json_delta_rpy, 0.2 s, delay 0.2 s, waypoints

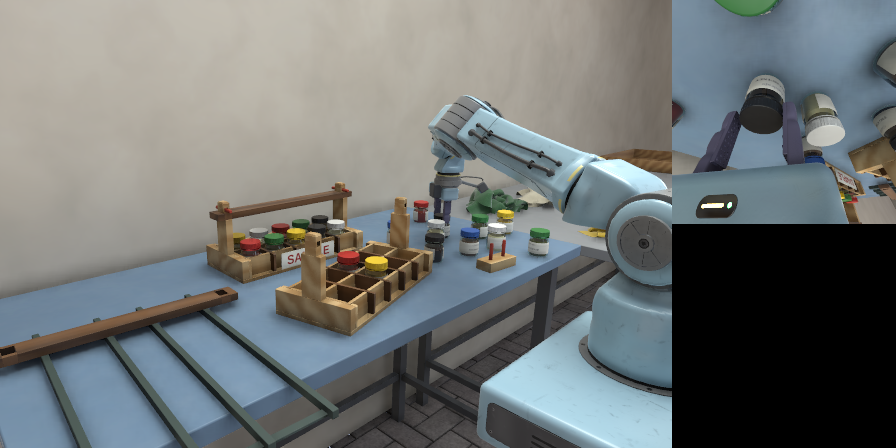R 645 -353 60, 1 1 -100, -86 52 0, 50. Base. Camera -93 696 383, 72 -64 -26, -67 -75 0

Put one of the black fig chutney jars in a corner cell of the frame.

{"arm": {"position": {"x": -0.1, "y": -0.1, "z": 0.3}, "rotation": {"roll": -0.1, "pitch": 0.5, "yaw": 0.0}, "grip": 0.48}, "base": {"forward": 0.0, "left": 0.6, "turn_left": 0.0}}
